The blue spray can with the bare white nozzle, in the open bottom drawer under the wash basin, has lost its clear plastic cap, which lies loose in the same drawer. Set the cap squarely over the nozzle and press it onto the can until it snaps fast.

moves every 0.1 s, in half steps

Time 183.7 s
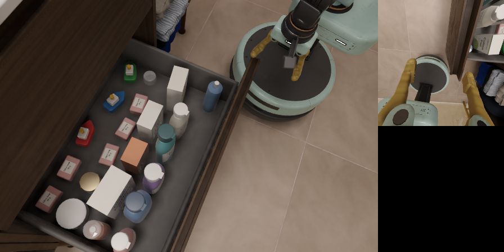C567 R570650355500600500416500554100e600573391

R500500500500500500466
R485500505500498500500
R460500515499496502500
R435500525499494502500
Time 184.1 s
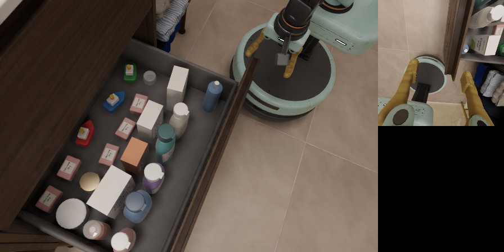C567 R564650357500600500415500553081e599573391

R415500533499492504500
R404504535500490506500
R401508538500490506500
R403518537500490506500
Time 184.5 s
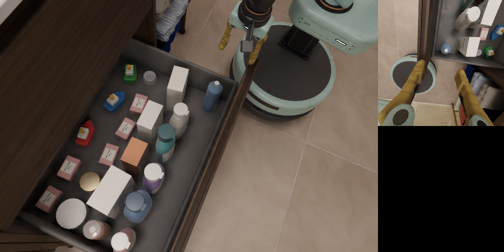C567 R544651365498600499411499547066e589579392

R407532534500490506500
R414550530502492507500
R424566525502492507500
R435578521499494508500
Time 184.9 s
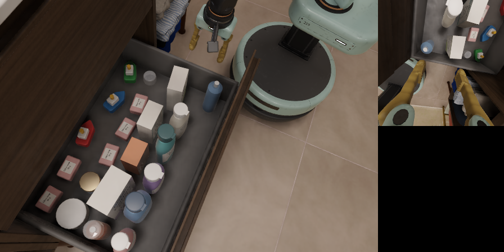C567 R527663371495600498409496541066e576590392

R442586517499494508500
R452582514502494507500
R459572513502496507500
R469552508
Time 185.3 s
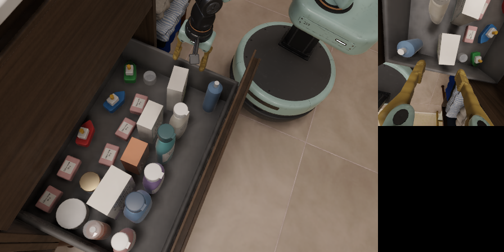C567 R519678374492600499408493538066e569605393

R481532506500498504500
R490518503
R494514500
R496510499
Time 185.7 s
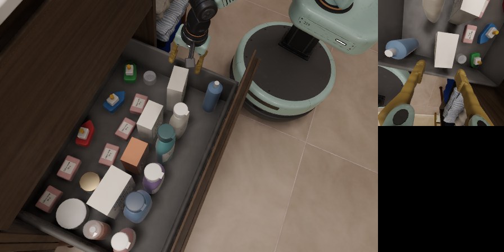C567 R516683374490599499408491537066e567610393

hold
hold
R500500500498498499500
R495504496491496501500
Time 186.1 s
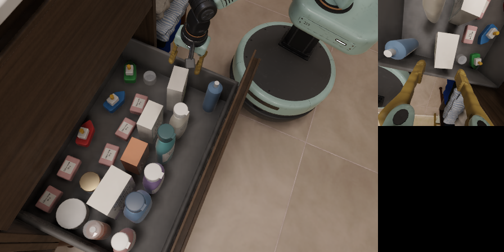C567 R516684374490599497407492536066e567611393

R492510493482494502500
R489516490473490503500
R488520487467488503500
R488524485466488505500
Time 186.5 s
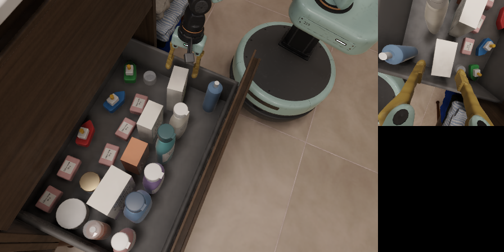C567 R513688372489597476405497530066e566611397

R488526485466488505500
R491528484471490502500
R493530485478492502500
R497530486
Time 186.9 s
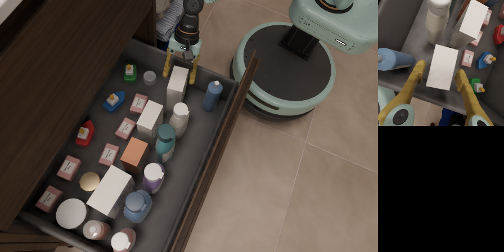C567 R512694368490590458403500524066e564619402

R498528489496498500500
R498516493
hold
hold
R500500500500500500479
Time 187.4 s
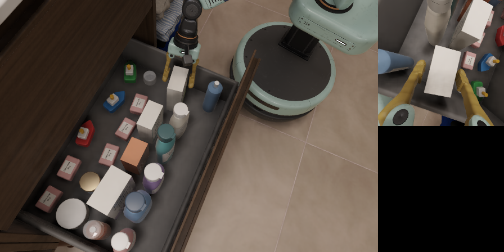C567 R511697367490590457403500523066e564625402

hold
hold
hold
hold
hold
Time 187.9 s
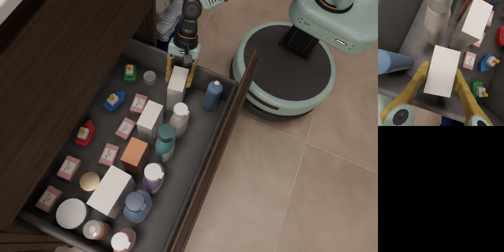C567 R511697367490590457403500523047e564625402

hold
hold
R502496494500506500500
R509490486500514500500
R519490477500524500500
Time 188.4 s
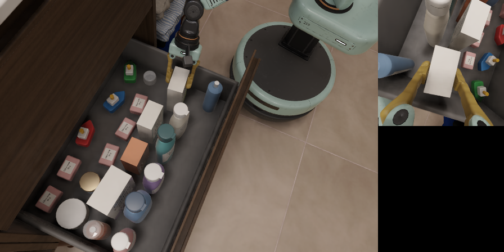C567 R512696366488590457404500528047e564620400

R526494471500530500500
R526498471500532500500
R524500475501528498500
R519506484501520498500
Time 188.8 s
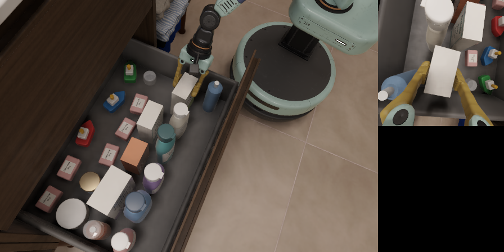C567 R517696360479590462413500549047e567610395

R512510492500512500500
hold
R500502500
hold
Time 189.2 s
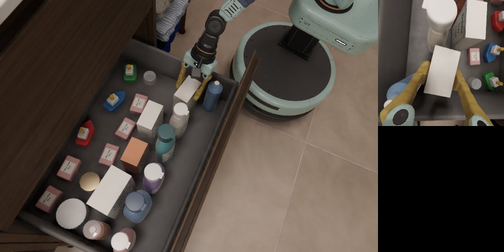C567 R519697359476590463416500554047e567609393

hold
R500500500500500500519
hold
hold
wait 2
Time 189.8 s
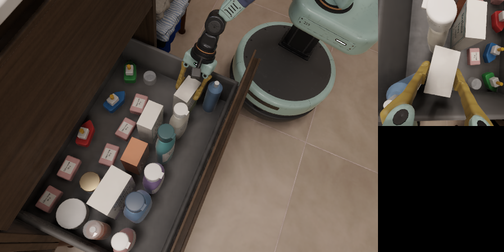C567 R519697359477590463416500554052e567609393

hold
R500496500
R499476502
R495452502
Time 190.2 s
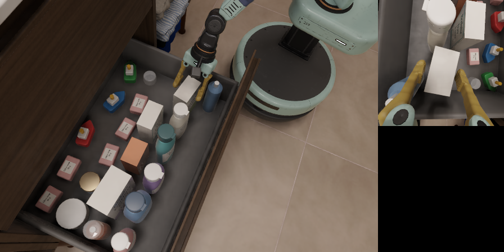C567 R519695359476590463416500554066e568607394

R483432511498508499500
R470424519498520499500
R464436523496534500500
R464454523496546500519
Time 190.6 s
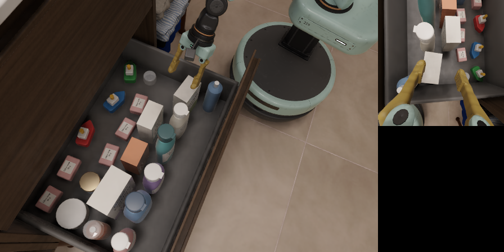C567 R513680362471589465424501565066e570599396

R466468522495554502500
R467472520495554502500
R467476520495554502500
R467478520495556502500
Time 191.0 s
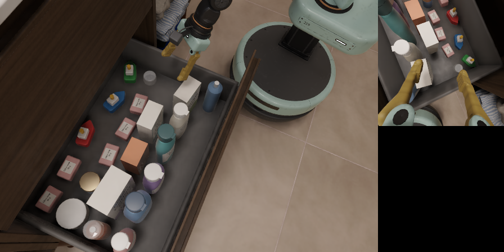C567 R507675366460588474450503587076e572596396

R469480520494556504500
R468480522495554502500
R466478524493554502500
R464478527494556504500
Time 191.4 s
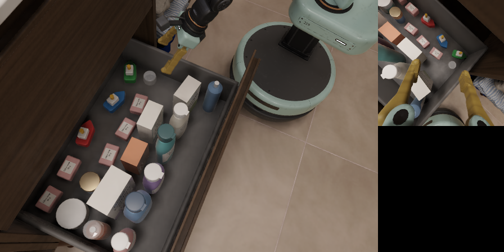C567 R500670371451586489488506599085e572597394

R462474528494554504500
R457470529495548502500
R461474526497534501500
R472480519499518502500
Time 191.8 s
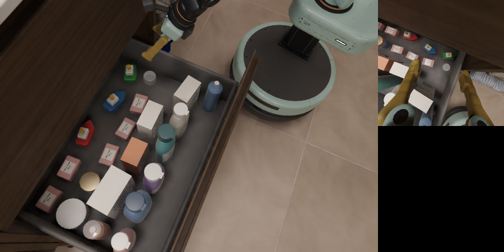C567 R491664378448585505526510596085e568606393

R484486509499508502500
hold
R498498499
hold
hold
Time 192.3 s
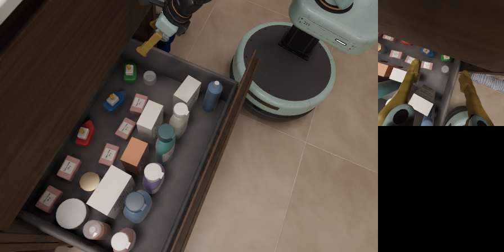C567 R489662379448585507530511595085e567611393

hold
R500502500
R500510500e500506500
R500520500e500518500
R500532500e500530500
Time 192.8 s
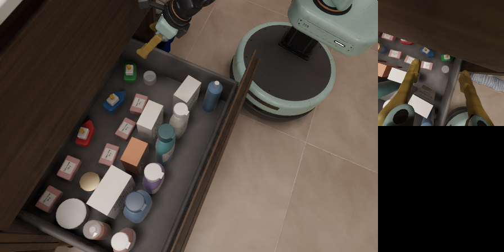C567 R489665379448585507530511595085e567612393

R500540500e500534500
R500544500e500534500
R500538500e500532500
R500530500e502530501
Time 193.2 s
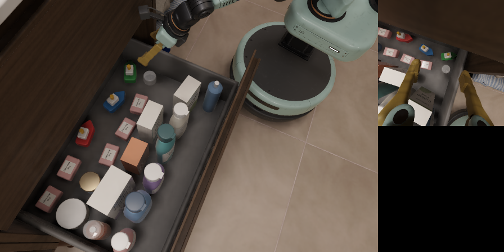C567 R489674379448585507530511595085e567620393

R500532500e502532501
R500534500e500534500
R500532500e500534500
R500532500e500534500
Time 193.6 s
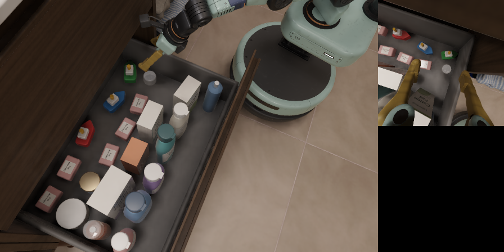C567 R489681379448585507530511595085e567627393

R500530500e500532500
R500532500e500532500
R500532500e500532500
R500534500e500532500
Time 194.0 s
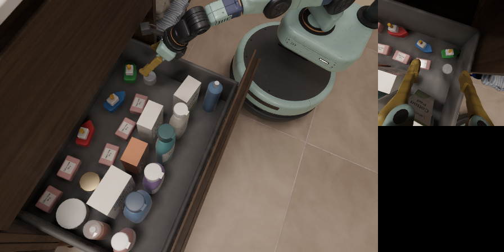C567 R489687379448585507530511595085e567634393

R500532500e500532500
R500530500e500532500
R500532500e500532500
R500532500e500532500
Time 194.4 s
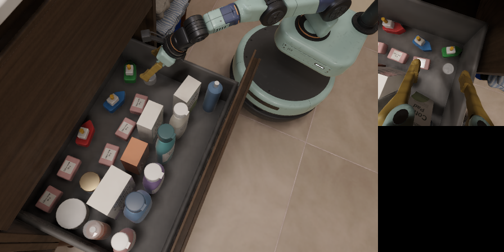C567 R489694379448585507530511595085e567641393

R500532500e500532500
R500530500e500530500
R500530500e500530500
R500530500e500532500
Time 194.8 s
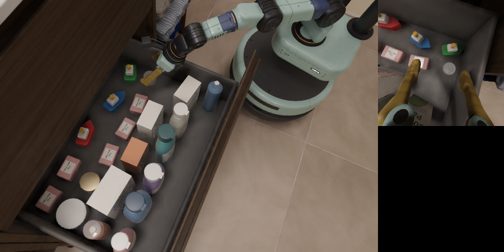C567 R489702379448585507530511595085e567647393

R500530500e500532500
R500532500e502532501
R500534500e500534500
R500532500e500534500
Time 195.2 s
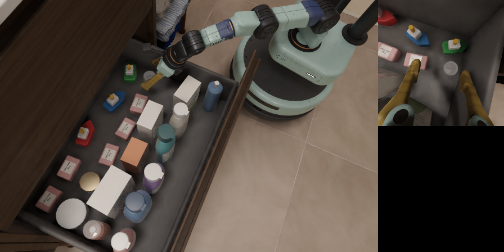C567 R489708379448585507530511595085e567655393

R500532500e500532500
R500530500e500530500
R500524500e502530501
Re502522501
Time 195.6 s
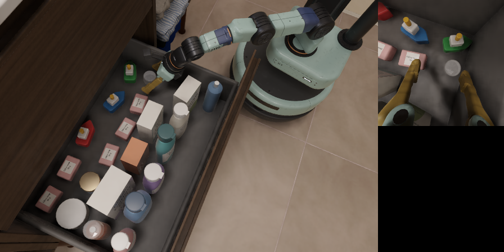C567 R489715379448585507530511595085e567661393

R500502500
hold
hold
hold
R502512501502502501500
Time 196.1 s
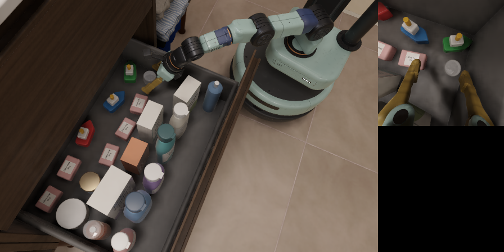C567 R489714379448585507530511595085e567663393

R504522501503504499500
R505526504
R503524503501504498500
R501520503
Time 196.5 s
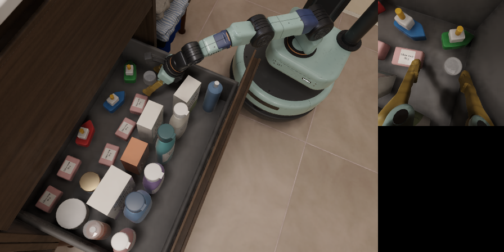C567 R490719379448585509532509594085e567664392

R500514500500500500484
R499506497497498501500
R496502494497496501500
R495500492497492501500
